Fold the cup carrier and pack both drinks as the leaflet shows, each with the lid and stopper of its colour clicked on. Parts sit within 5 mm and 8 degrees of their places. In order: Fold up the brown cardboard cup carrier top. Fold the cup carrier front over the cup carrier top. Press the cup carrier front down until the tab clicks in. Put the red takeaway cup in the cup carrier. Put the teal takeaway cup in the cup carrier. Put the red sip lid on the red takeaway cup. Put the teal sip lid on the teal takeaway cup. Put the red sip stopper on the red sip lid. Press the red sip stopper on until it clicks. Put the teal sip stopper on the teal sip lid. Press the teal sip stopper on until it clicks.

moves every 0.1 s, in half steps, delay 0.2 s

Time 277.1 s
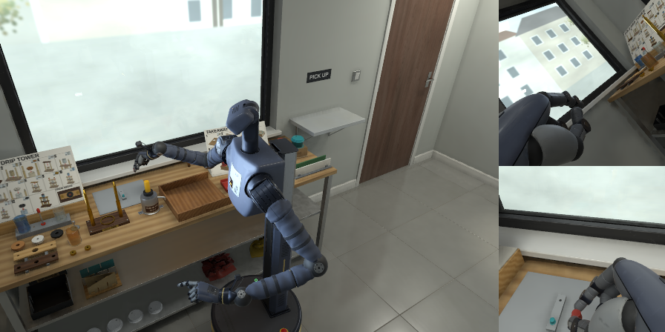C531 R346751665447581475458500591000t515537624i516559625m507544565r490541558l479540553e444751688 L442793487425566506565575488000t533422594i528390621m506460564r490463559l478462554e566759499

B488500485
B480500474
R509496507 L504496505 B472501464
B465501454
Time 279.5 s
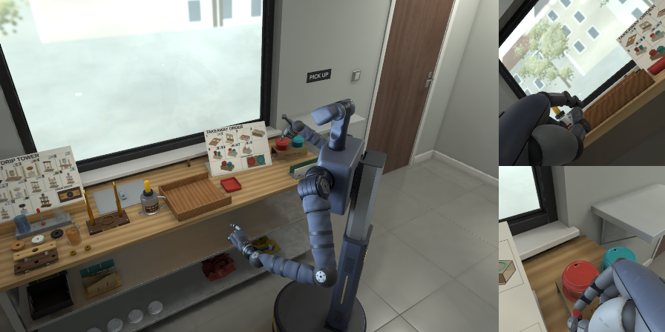C531 R555751761446581524541500591000t515537624i516559625m507544565r490541558l479540553e637751702 L483793572455566560533575443000t533422594i528390621m506460564r490463559l478462554e573759486

hold
hold
hold
hold
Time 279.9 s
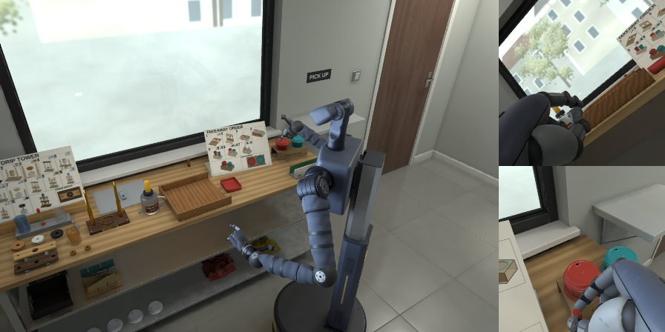C531 R554751761446581524541500591000t515537624i516559625m507544565r490541558l479540553e637751702 L483793572456566560533575443000t533422594i528390621m506460564r490463559l478462554e573759486

R498500501
hold
B500500500
R502504510500498500500
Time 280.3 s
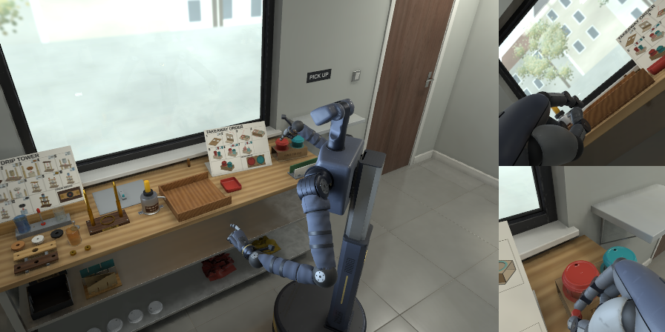C531 R555751761446581524541500591000t515537624i516559625m507544565r490541558l479540553e637751702 L483793573456566561533575443000t533422594i528390621m506460564r490463559l478462554e573759486

R502508527500494500500
R506516555500490500500
R508524583500486500500
R509530599500484500500e504478516
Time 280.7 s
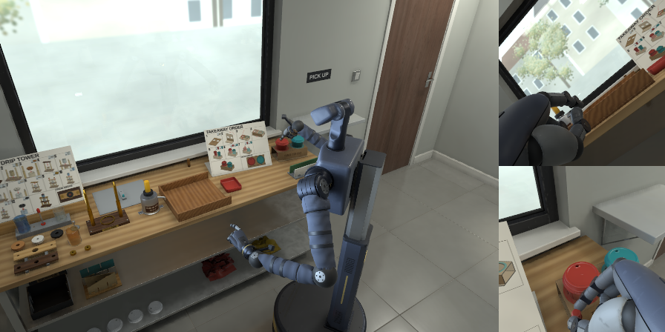C531 R555752764446581523539500592000t515537624i516559625m507544565r490541558l479540553e637751702 L483793572456566561533575443000t533422594i528390621m506460564r490463559l478462554e573759486

R510532605501482502500e498472522
R510530605501480502500
R508530602502482499500
R508524583502486499500
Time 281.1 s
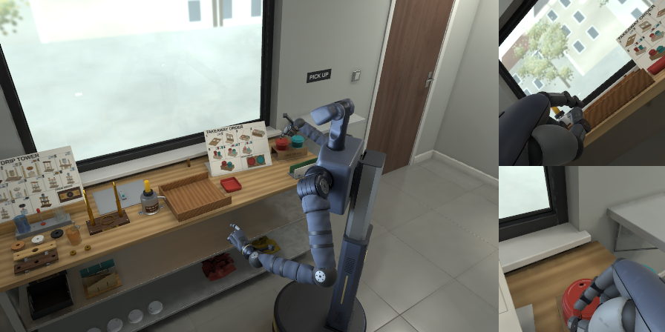C531 R556758784444581516528501596000t515537624i516559625m507544565r490541558l479540553e637747706 L483793573456566561533575443000t533422594i528390621m506460564r490463559l478462554e573759486

R505516560503490501500
R504508533
hold
hold
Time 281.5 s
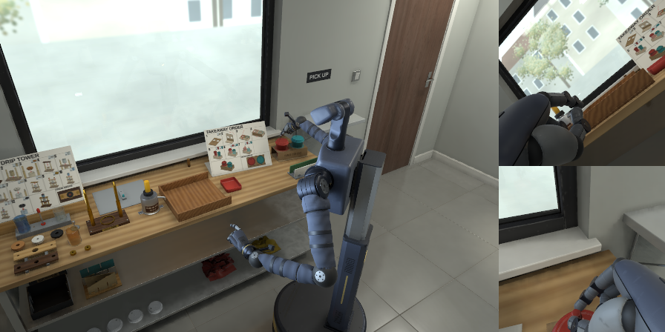C531 R558763801442581509516500599000t515537624i516559625m507544565r490541558l479540553e632741711 L483793573456566561533575443000t533422594i528390621m506460564r490463559l478462554e573759486

hold
R498500501
R498502501
R498508501
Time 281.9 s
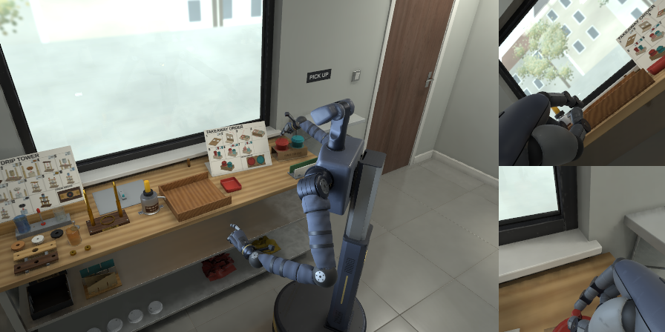C531 R558764803442581510516500599000t515537624i516559625m507544565r490541558l479540553e631741711 L483793573456566561533575443000t533422594i528390621m506460564r490463559l478462554e573759486

R497512499
R499510498
R500508500
R500508500
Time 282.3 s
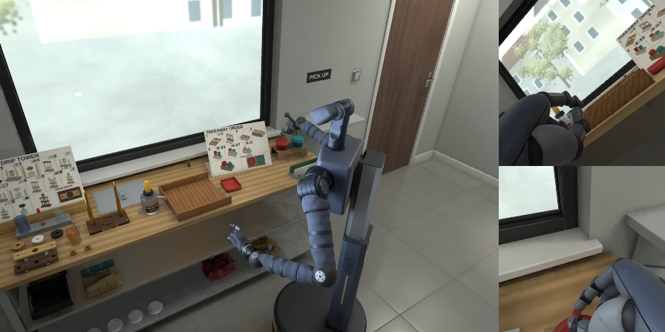C531 R557765803442581510516500599000t515537624i516559625m507544565r490541558l479540553e631742711 L483793573456566561533575443000t533422594i528390621m506460564r490463559l478462554e573759486

R500508500
R500510500
R500508500
hold
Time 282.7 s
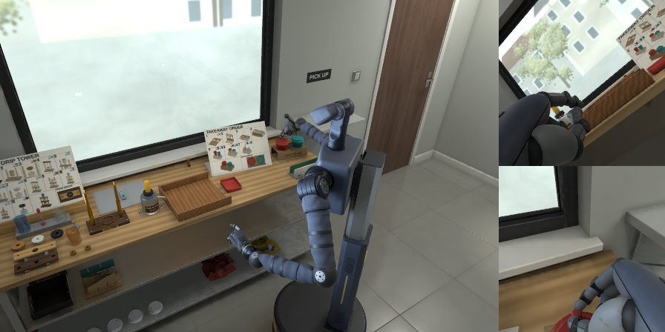C531 R557767803442581510516500599000t515537624i516559625m507544565r490541558l479540553e631742710 L483793573456566561533575443000t533422594i528390621m506460564r490463559l478462554e573759486

hold
R500500500t501506499i501495499r499501500
Rt500503499i500498499
Rt500499500i500501500r500499500
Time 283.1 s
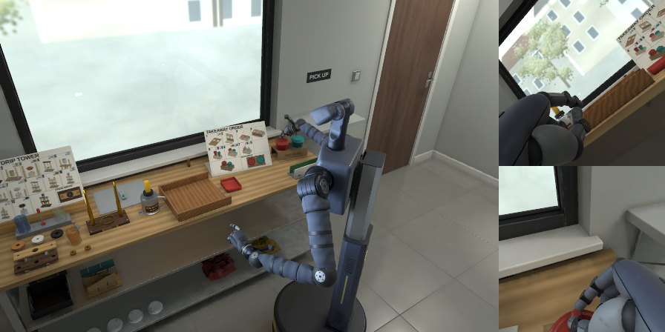C531 R557768803442581510516500599000t515536624i516559625m507544565r490541558l479540553e631743710 L483793573456566561533575443000t533422594i528390621m506460564r490463559l478462554e573759486

Rt500498500i500502500r501499500
Rt500497500i500503500
Rt500497500i499503500
Ri499502500
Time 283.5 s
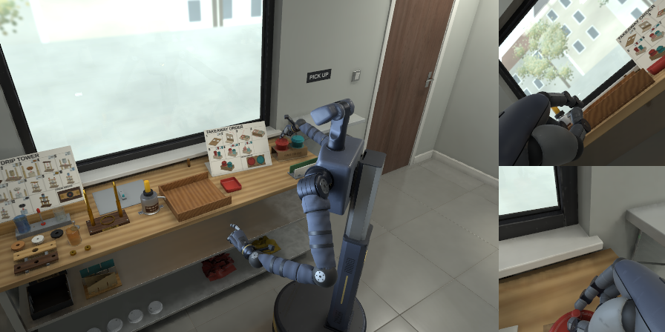C531 R557768803442581510516500599002t515535625i516560625m507544565r490541558l479540553e631743710 L483793573456566561533575443000t533422594i528390621m506460564r490463559l478462554e573759486

Rt500498500m500500502r500500502l500500502
Rt500498500r500498503l500498503
Ri500501500m500500507r499499506
R500498500l501499503
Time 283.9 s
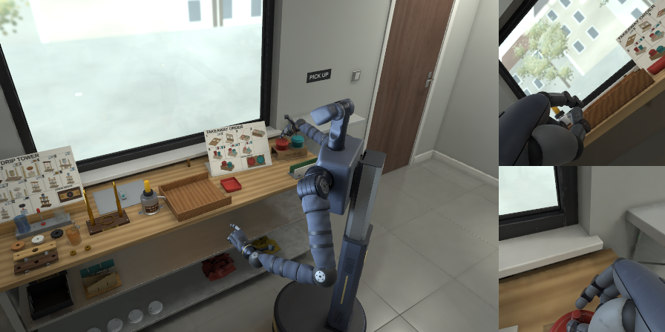C531 R557768803442581510516500599006t515532624i515562625m507544565r491541559l479540554e631743710 L483793573456566561533575443000t533422594i528390621m506460564r490463559l478462554e573759486

R499490498
R499480496m500500502r500500502
R498482490m500500502l500500502
R497490482r500500501
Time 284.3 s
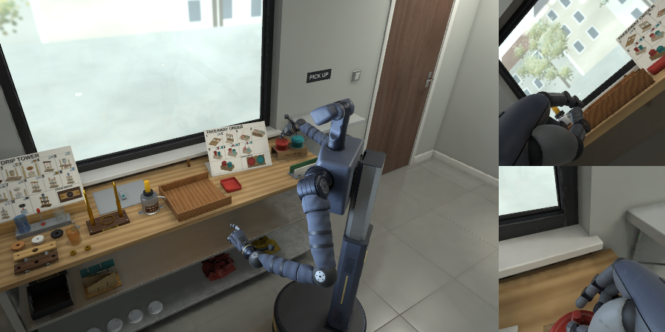C531 R557768802442581510516500599008t515531624i515564625m507544572r490540565l479539558e631743710 L483793573456566561533575443000t533422594i528390621m506460564r490463559l478462554e573759486

R496500484
R496508491
R499516496
R500522500
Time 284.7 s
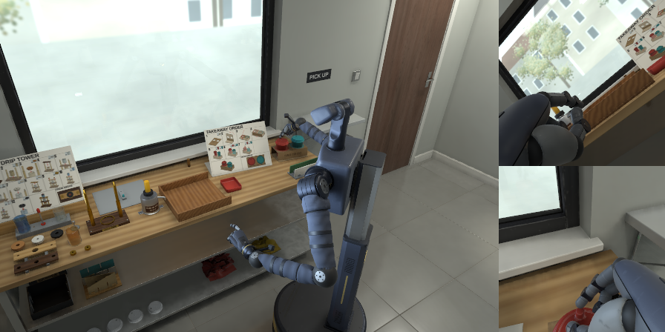C531 R557765800442581510516499599008t515531624i515564625m507544574r490540566l479539559e632743710 L483793573456566561533575443000t533422594i528390621m506460564r490463559l478462554e573759486

R500532500
R499540498
R499544498
R497538499i498499500
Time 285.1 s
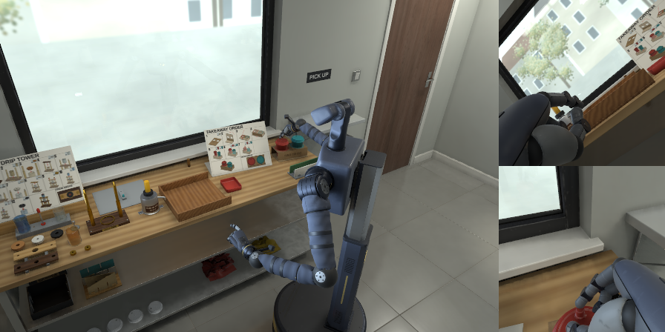C531 R557766800441580512516498599008t515531624i516563625m507544574r490540566l479539559e632744709 L483793572456566561533575443000t533422594i528390621m506460564r490463559l478462554e573759486

hold
hold
R499540496
R499542496
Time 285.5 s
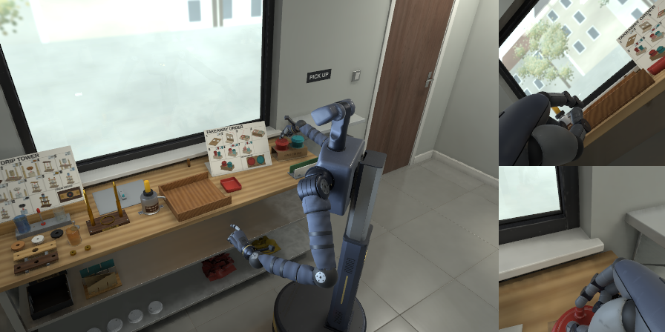C531 R557767800441580513516497599008t515531624i516563625m507544574r490540566l479539559e632745709 L483793572456566561533575443000t533422594i528390621m506460564r490463559l478462554e573759486

hold
Ri497499501
hold
hold
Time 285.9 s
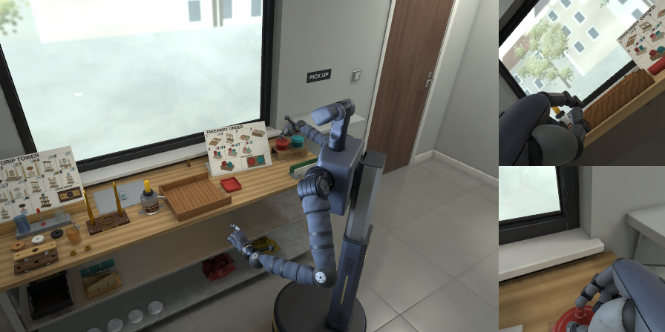C531 R557767800440579513516496599008t515531624i516564625m507544574r490540566l479539559e632745708 L483793572456566561533575443000t533422594i528390621m506460564r490463559l478462554e573759486

R499528496
R499508496t500497500i497503500
R504482499t500496500i497504499e509480512
R508454499i498504499
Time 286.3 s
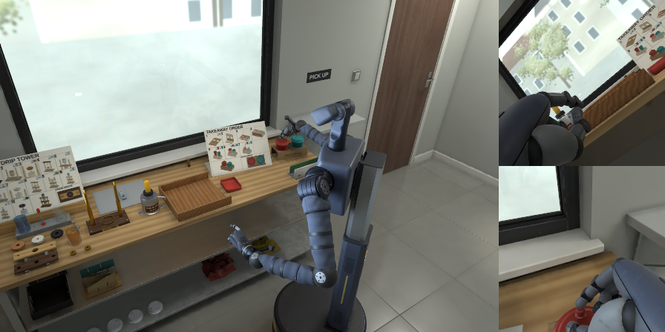C531 R557767800441580513516497599008t515531624i515564626m507544574r490540566l479539559e632745709 L483793572456566561533575443000t533422594i528390621m506460564r490463559l478462554e573759486

R512440498i499503499
R512452493i500501500
R507476497
Ri500499500
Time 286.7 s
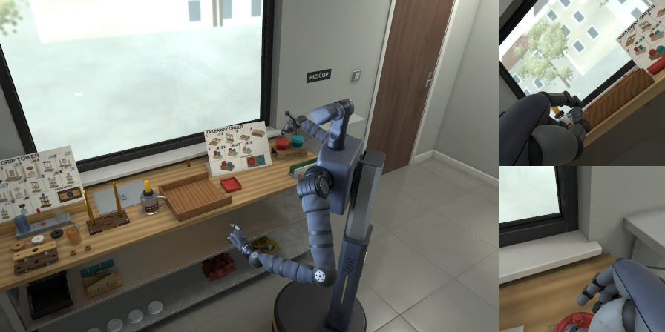C531 R558759799442581510516499599014t515527624i515568625m507544574r490540566l479539559e634740711 L483793573456566561533575443000t533422594i528390621m506460564r490463559l478462554e573759486

hold
hold
R506492481
R512486459
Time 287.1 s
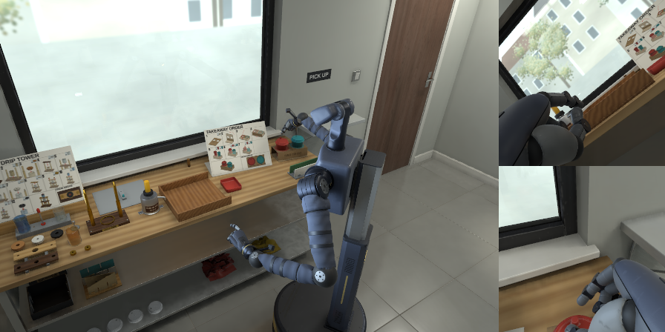C531 R559756799442581510516500599014t515527624i515567625m507544574r490540566l479539559e635739711 L483793573456566561533575443000t533422594i528390621m506460564r490463559l478462554e573759486

R519480431500502500500
R524474410
R528472398498502501500
R530470397497504499500
